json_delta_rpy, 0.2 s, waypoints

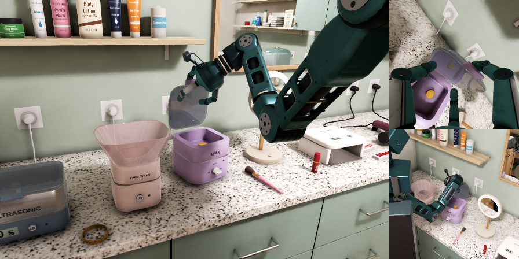R 517 -365 1136, 68 -37 -63, -35 -92 16, 77, tips 0 -48 152, 40 23 152, -40 23 152. Camera 168 508 1362, 33 -87 -35, -93 -36 2

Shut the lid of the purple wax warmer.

{"arm": {"position": {"x": -35.6, "y": 26.5, "z": -2.4}, "rotation": {"roll": 2.9, "pitch": -2.1, "yaw": -1.7}, "grip": 0.47, "thumb": {"thumb_x": 0.0, "thumb_y": 3.2, "thumb_z": -0.5}, "index": {"index_x": -5.0, "index_y": -3.3, "index_z": -0.6}, "middle": {"middle_x": 4.8, "middle_y": -2.5, "middle_z": -0.5}}}
